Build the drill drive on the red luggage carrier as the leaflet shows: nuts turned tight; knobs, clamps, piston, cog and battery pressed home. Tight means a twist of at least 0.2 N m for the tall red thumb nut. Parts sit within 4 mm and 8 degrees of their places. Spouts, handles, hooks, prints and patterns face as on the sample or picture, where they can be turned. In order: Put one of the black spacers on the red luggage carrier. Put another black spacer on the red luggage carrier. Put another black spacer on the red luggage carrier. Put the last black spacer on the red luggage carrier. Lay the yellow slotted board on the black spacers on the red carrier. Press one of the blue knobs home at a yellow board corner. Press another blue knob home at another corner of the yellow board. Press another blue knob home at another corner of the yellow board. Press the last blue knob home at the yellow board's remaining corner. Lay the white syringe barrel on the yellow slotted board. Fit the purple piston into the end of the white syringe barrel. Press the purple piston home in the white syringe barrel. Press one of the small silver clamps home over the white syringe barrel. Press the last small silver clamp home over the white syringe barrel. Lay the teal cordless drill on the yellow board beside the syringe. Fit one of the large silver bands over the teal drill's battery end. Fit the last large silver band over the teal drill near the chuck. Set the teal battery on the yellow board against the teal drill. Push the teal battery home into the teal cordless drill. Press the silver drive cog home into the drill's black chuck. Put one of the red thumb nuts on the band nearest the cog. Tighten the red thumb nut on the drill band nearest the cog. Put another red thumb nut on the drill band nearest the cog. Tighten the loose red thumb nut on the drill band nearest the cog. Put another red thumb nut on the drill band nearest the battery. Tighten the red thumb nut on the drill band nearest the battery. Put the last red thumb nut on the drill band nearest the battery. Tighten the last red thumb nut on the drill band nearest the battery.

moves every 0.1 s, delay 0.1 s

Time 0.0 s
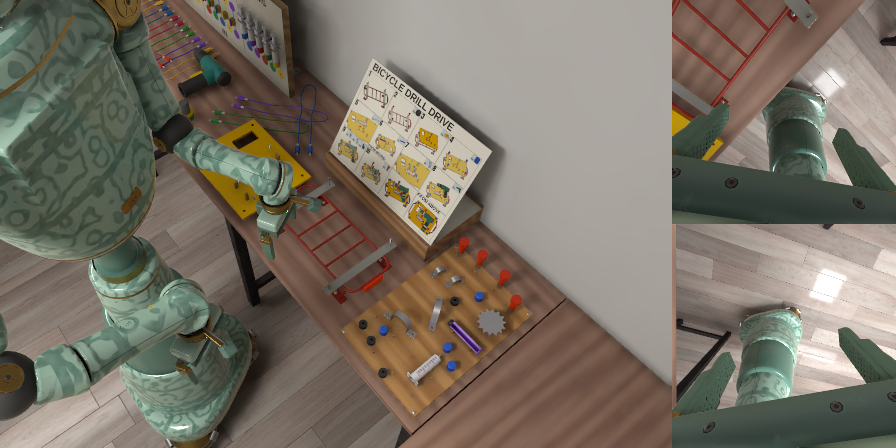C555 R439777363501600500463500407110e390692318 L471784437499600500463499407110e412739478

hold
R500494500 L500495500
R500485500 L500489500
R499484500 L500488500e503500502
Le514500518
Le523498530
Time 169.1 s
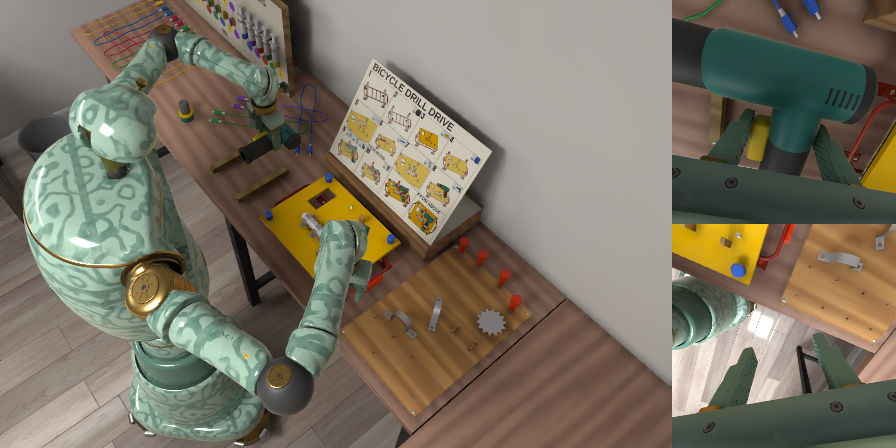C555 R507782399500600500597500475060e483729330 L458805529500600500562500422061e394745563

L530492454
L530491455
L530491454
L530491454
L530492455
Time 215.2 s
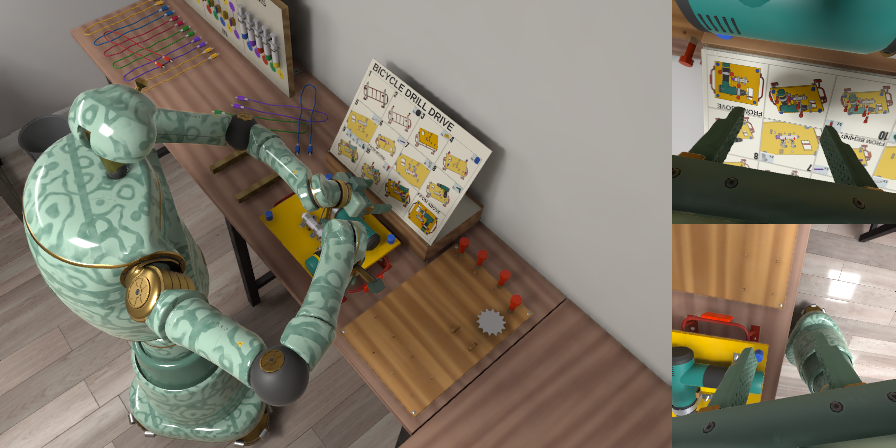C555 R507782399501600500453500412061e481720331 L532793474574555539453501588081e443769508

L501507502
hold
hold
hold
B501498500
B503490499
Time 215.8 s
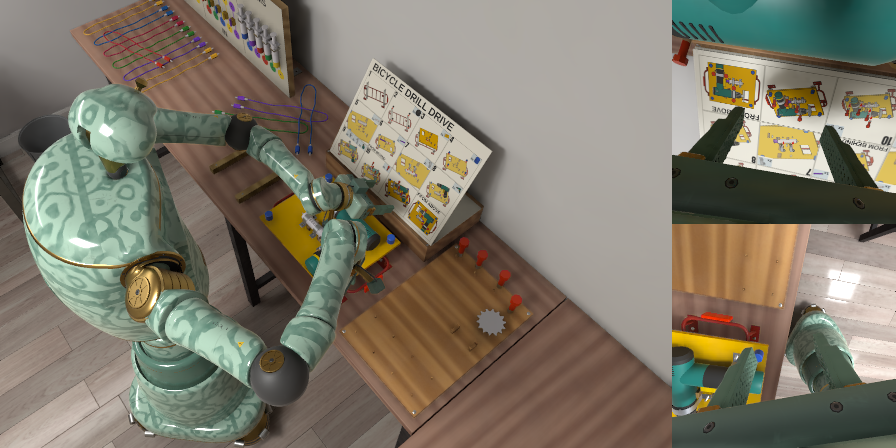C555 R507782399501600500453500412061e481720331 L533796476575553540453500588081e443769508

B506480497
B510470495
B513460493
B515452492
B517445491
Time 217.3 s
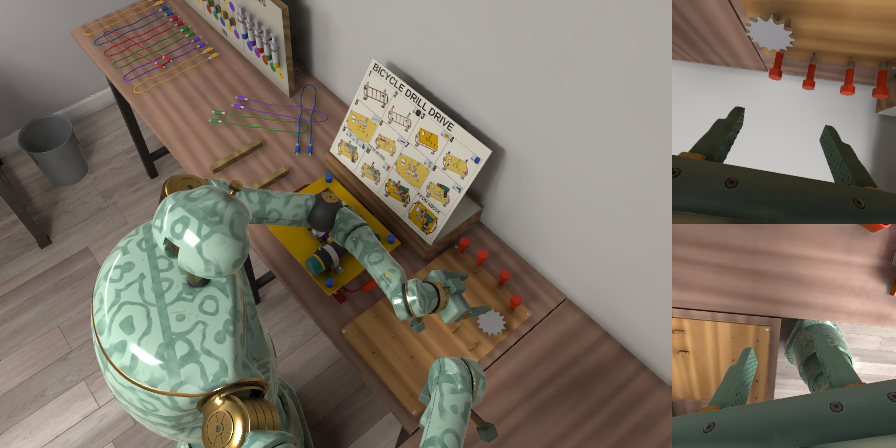C555 R553782329500600500446500416061e521720265 L585796404578553533460500592081e498769444

B504488498
hold
hold
hold
hold
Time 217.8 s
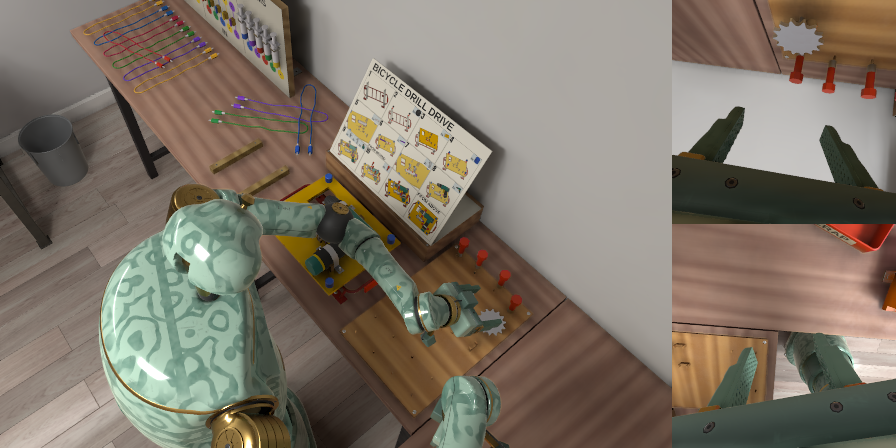C555 R556782324501600500446500416061e524720259 L589796398578553533461501592081e502769438

hold
hold
hold
hold
hold
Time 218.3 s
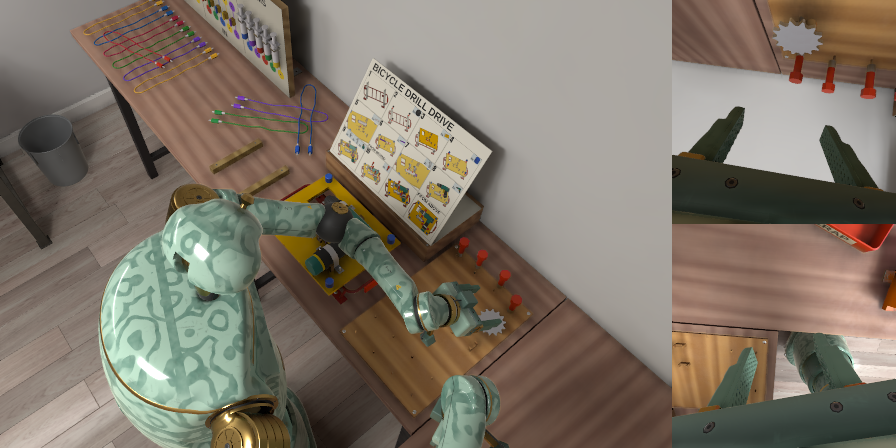C555 R556782324501600500446500416061e524720259 L589796398578553533461501592081e502769438

L499505500
L499513500
L499527501
L499538500
L499542500
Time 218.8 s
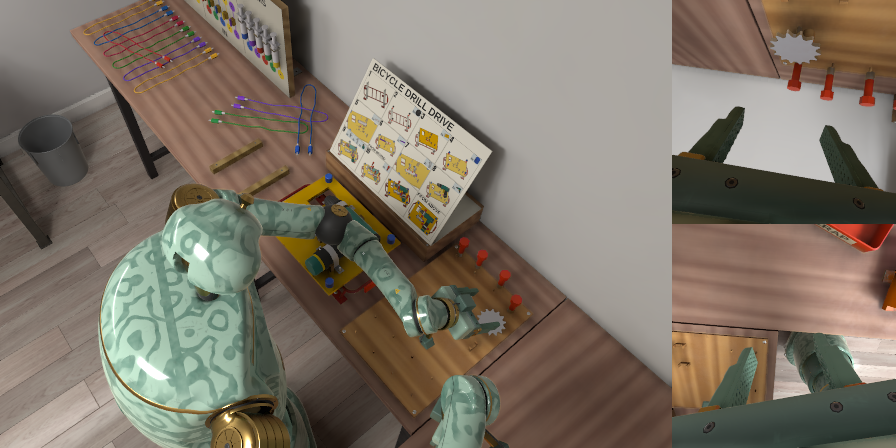C555 R556782324501600500446500416061e524720259 L589802398578553533461501592081e501772438

L499540500
L499530500
L499519499
L500508499
L499502500
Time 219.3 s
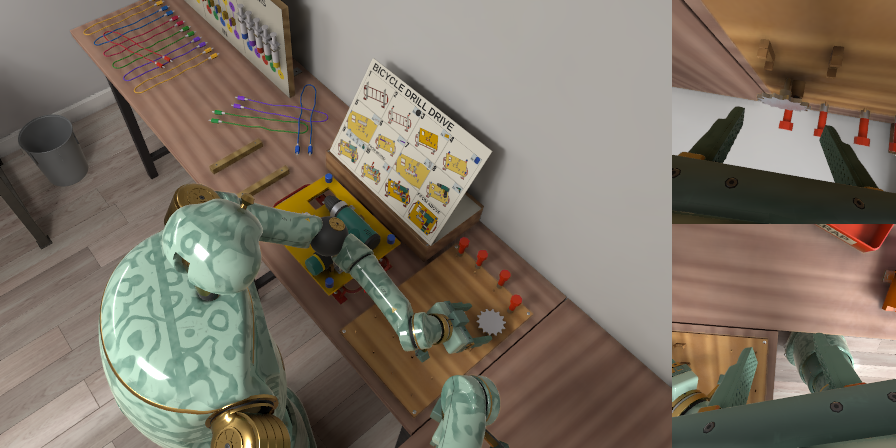C555 R556782324501600500446500416061e524720259 L589820398578553533461501592081e499778434

hold
hold
L503501501
L507504503
L512508505501500500500
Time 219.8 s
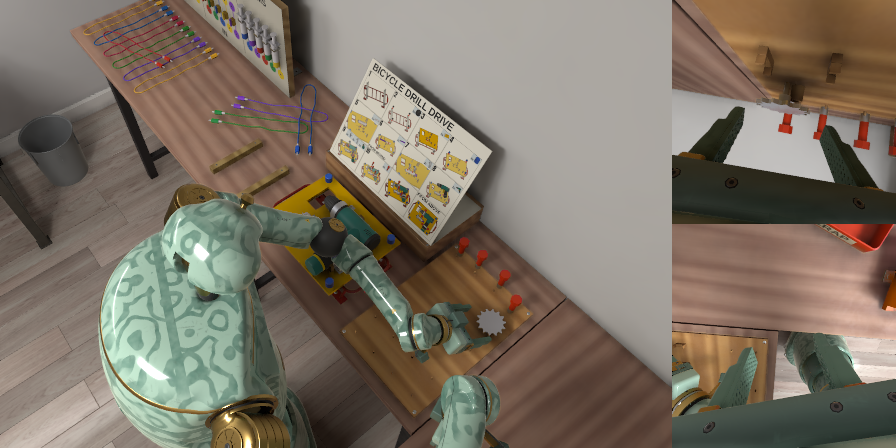C555 R556782324501600500446500416061e524720259 L589821398578553533461501592081e499778434

L517511507
L520512507
L519512508
L514508506
L508505504
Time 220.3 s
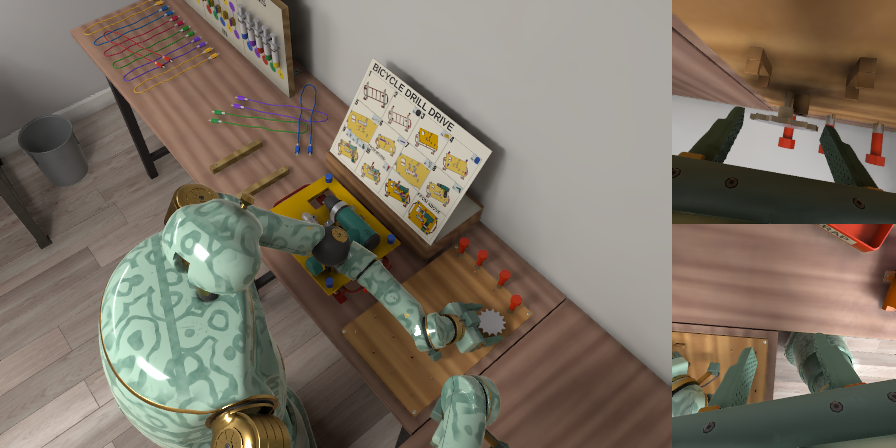C555 R556782324501600500446500416061e524720259 L597827401578553534461500592081e500776426

L503502501
hold
hold
L500499500500500500460
L500499500500500500460
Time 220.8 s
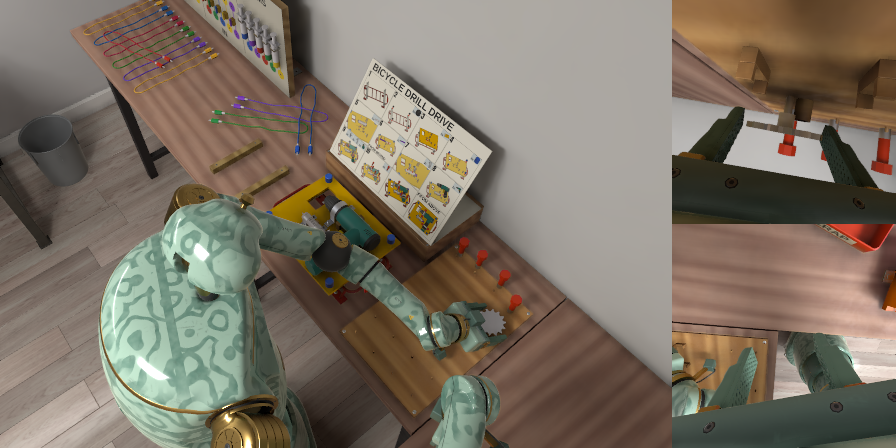C555 R556782324501600500446500416061e524720259 L600829403578553533461500592081e501776423

L500499500500500500460
L499500500500500499490
L499500500500500499490
L499500500500500500490
hold
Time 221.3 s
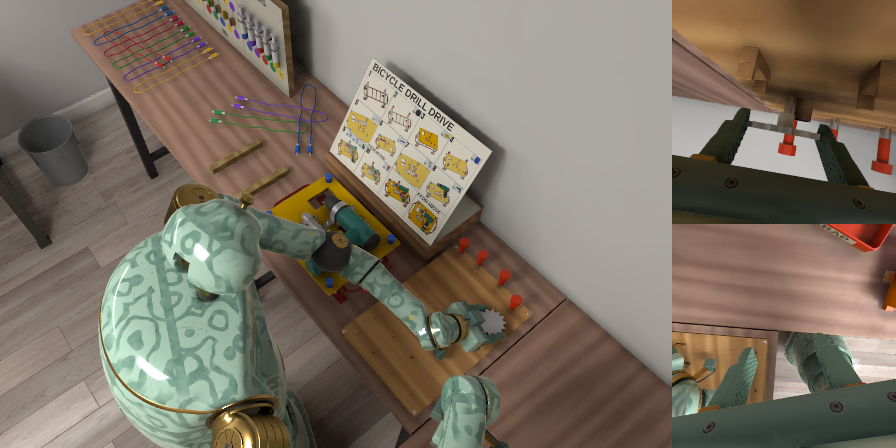C555 R556782324501600500446500416061e524720259 L600829403578552533461500592070e500776423

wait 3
R500500501500498500500 L499494500
R500501502500495500500 L499487500
R499502503500491500500 L498478502498499500500
R499503504500487500500 L495474502496499501500
R500505505500483500500 L492476502491498503500e503490524
